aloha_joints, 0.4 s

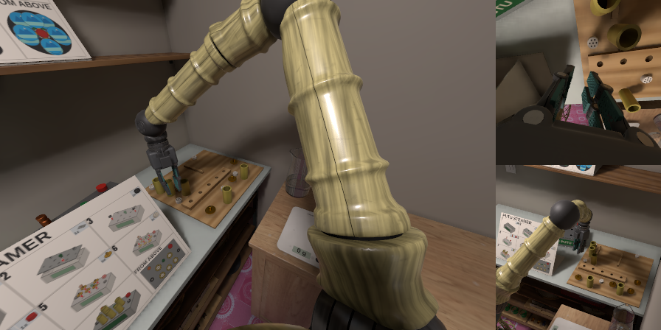R joints 143 18 27 104 -30 -61 34, 689 -134 138, -18 1 -98, -1 -100 -1, 26. Torso joints 535. Base. Camera 122 -54 572, 66 -50 -56, -60 -80 0
[2.492, 0.307, 0.464, 1.813, -0.518, -1.066, 0.587, 0.23, 0.535, 0.000, 0.000, 0.000]

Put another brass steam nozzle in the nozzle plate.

[2.659, 0.408, 0.332, 2.071, -0.674, -0.864, 0.640, 0.23, 0.535, 0.000, 0.000, 0.000]
